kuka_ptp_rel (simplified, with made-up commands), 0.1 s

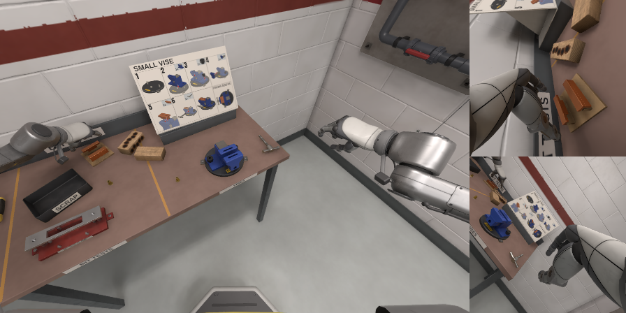R joints 7 78 -29 131 23 -21 29, 565 -298 223, 54 13 -83, 57 68 47, 23, tips 14 23 134, 17 79 135, 7 47 80, -11 43 71. L joints 37 70 -59 55 -55 16 94, 716 619 72, 36 43 -83, -81 59 -4, 66, tips 9 5 134, 16 -107 136, 6 -47 80, -11 -43 71. Torso joints 729. Base. Camera 132 0 661, 65 -1 -76, -1 -100 0

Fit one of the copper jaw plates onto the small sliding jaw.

R: GRIP(22.9)
L: PTP_REL {A1 -0.10, A2 -0.30, A3 0.22, A4 -0.37, A5 0.14, A6 0.08, A7 -0.41}
L: GRIP(64.9)
L: SET_thumb({thumb_x 0.3, thumb_y -2.0, thumb_z -0.1})
L: SET_index({index_x 0.0, index_y 1.0, index_z 0.1})
